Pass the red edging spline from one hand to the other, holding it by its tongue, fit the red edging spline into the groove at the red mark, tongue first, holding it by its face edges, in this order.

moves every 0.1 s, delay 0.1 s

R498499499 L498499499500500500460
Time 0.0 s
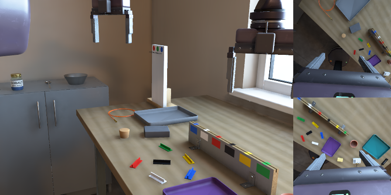C514 R559535390500600500590500457110e528429330 L472513473500600500590500457110e399433457

L500505494501500499460e503500498
L502514487501501498460e503499498
L505524479502502498500
L508532473503503497500
L509536469503503497460
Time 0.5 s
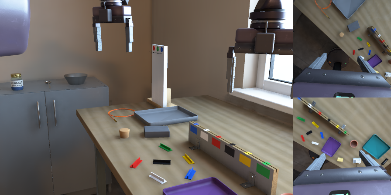C514 R559535390500600500590500457110e528429330 L475523465503600503589499454086e400436458

L509537469503503497460e512535509
L509538469503503496460e512549512
L509538470504503496468e512552508
L509538470504503496500e515552501
L509538471503503497500e516549495
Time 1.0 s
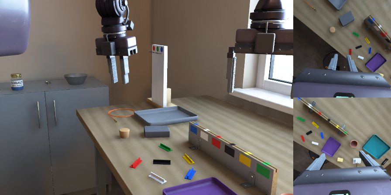C514 R559535390500600500590500457110e528429330 L482547446510599510586497449025e406460462

L509539472503503497500e516541490
L509541473504503496500e515532488
L509542475504503496500e513528487
L509542477503503497500e513531484
L508540481503503497500e509535484
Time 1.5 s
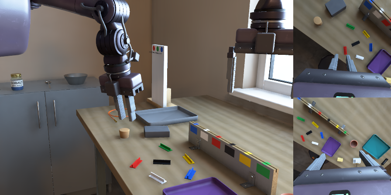C514 R559535390500600500590500457110e528429330 L488569434515598515583496444025e414479455

L506538486503503497500e503537486
L504531491502502497500e500532488
L502523496e498524491
L500513499501501499500e498516494
Le500507497
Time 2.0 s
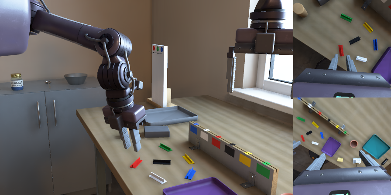C514 R559535390500600500590500457110e528429330 L490584429519597518581495441025e414495450

L499500500
hold
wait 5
L498499499
L497498499
hold
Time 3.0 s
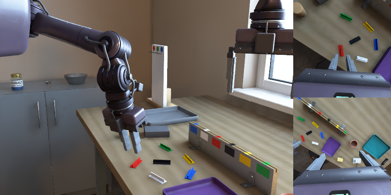C514 R559535390500600500590500457110e528429330 L490584429519596518581495441025e414495450

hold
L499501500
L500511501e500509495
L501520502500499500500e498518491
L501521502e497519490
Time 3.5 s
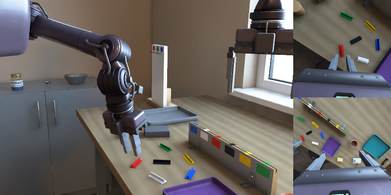C514 R559535390500600500590500457110e528429330 L491589430519597518581495441025e413499448

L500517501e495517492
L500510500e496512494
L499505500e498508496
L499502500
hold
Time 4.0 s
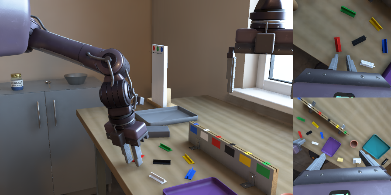C514 R559535390500600500590500457110e528429330 L491595431519596518581495442025e411505446

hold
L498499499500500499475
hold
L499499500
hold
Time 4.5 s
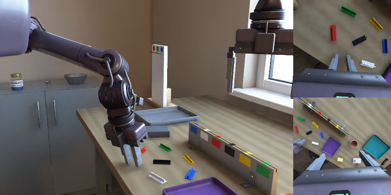C514 R559535390500600500590500457110e528429330 L491595431520596518581495442011e411505446

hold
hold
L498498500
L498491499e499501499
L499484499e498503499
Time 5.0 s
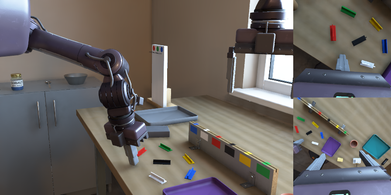C514 R559535390500600500590500457110e528429330 L491593431520596518581494442000e410505446

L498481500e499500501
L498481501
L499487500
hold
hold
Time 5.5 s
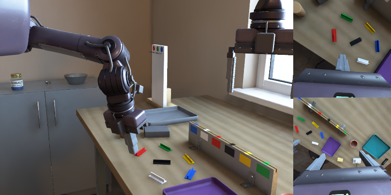C514 R559535390500600500590500457110e528429330 L491586431520596518581494442000e410505447

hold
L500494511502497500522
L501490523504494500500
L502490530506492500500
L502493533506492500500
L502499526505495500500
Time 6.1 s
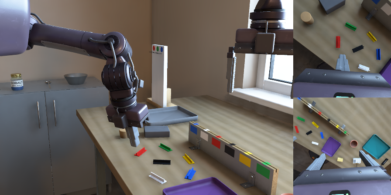C514 R559535390500600500590500457110e528429330 L492583441517595526586498449000e411502448

L501504516503497500500
L499503506
L498501501
hold
hold
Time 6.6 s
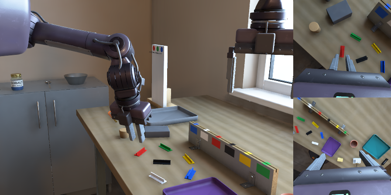C514 R559535390500600500590500457110e528429330 L493584448516594530588500453022e411502448

L499499499
hold
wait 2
L500510502
L501521504e500511492
L501522503
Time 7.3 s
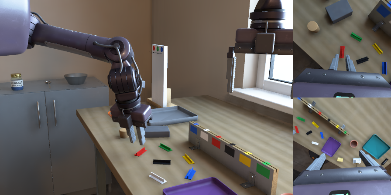C514 R559535390500600500590500457110e528429330 L493589449516594530588500453022e411504446

L500517501500501499500
L499510500
L498505500
hold
hold
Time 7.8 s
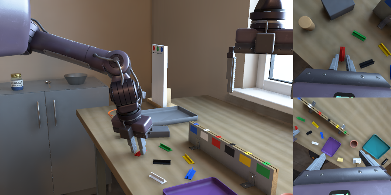C514 R559535390500600500590500457110e528429330 L494595449517594530588500452022e411506445

L499499499500500500478
hold
hold
hold
hold
hold
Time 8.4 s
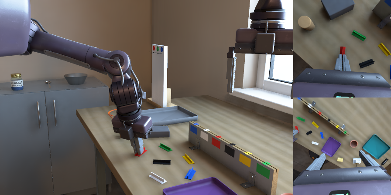C514 R559535390500600500590500457110e528429330 L494595449516594530588500452001e411506445

L498498500
L498492500
L499484500
L499480500
L499480499
L498487500
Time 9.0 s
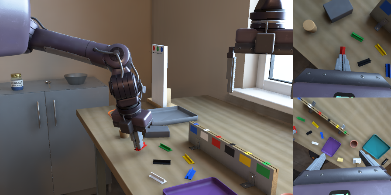C514 R559535390500600500590500457110e528429330 L494588449517594530588500452001e410505447

L498495500
hold
hold
R492502506504500504460 L500495499498500496500
R485506512507501508460 L501490498496500492500
